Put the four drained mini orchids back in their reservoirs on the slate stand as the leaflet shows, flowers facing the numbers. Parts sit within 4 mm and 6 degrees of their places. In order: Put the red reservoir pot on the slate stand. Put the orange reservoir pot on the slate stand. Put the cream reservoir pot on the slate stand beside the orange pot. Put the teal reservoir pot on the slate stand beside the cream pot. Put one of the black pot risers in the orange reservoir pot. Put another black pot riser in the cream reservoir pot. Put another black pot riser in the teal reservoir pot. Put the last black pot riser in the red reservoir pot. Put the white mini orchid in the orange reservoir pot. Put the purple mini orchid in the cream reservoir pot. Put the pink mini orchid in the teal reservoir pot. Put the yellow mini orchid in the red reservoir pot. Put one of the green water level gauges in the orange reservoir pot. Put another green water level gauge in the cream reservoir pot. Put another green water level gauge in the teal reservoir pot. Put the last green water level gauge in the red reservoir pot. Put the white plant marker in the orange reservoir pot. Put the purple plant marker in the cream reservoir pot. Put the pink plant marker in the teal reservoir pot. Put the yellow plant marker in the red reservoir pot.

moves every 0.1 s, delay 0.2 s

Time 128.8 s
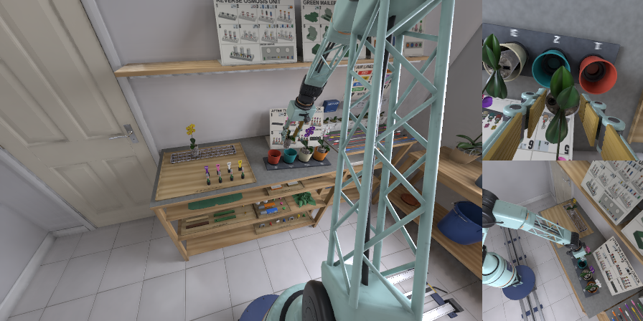C540 R578633462495596526401498488056e565475352

R505511499
R500504499
R499499499
hold
R500502500
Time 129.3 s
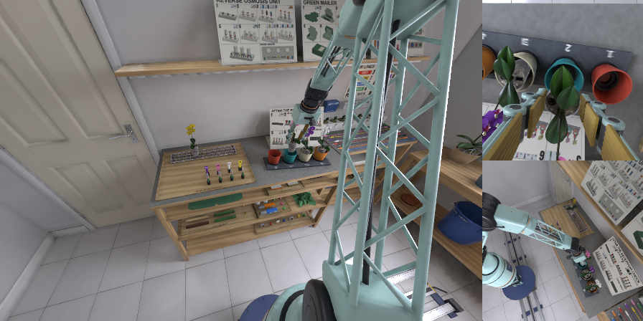C540 R584637460497597525401500489056e569477353

R499514500501501501500
R499527500501502501500
R500533501501502500500
R500530500
R500523499
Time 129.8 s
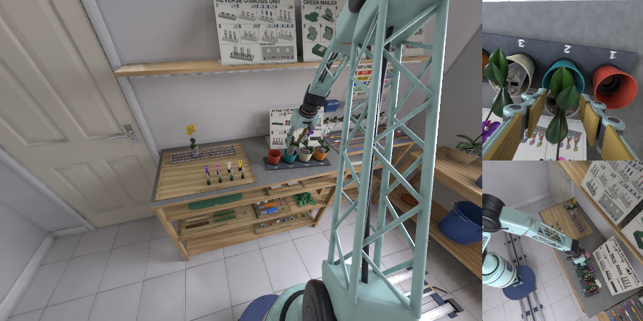C540 R584645460497597526400499490056e570479355

R500517500
R500508499
hold
hold
hold
